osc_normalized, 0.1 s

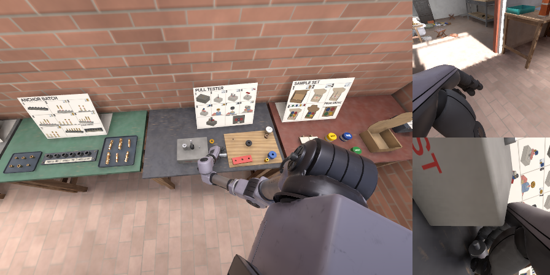R 290 -399 802, -51 -38 -77, 60 -80 0, 20, tips 14 32 123, 22 67 126, 5 67 125, -12 61 122, -31 61 109. L 231 327 981, 50 12 -86, 35 -93 7, 96, tips 15 12 123, 26 -105 124, 5 -106 125, -16 -106 122, -40 -102 103. Base. Head -59 63. Camera 192 -54 1748, 23 -39 -89, -86 -51 0

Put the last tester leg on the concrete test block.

[-0.002, 0.001, 0.054, 0.000, 0.000, 0.000, 0.89, -0.006, -0.017, 0.015, 0.000, 0.009, 0.006, 0.000, 0.006, 0.007, 0.000, 0.000, 0.000, 0.000, 0.000, 0.000, 0.000, 0.000, 0.000, 0.000, 0.000, 0.000, -1.00, 0.000, 0.000, 0.000, 0.000, 0.000, 0.000, 0.000, 0.000, 0.000, 0.000, 0.000, 0.000, 0.000, 0.000, 0.000, 0.000, 0.000, 0.000, 0.000, 0.000]
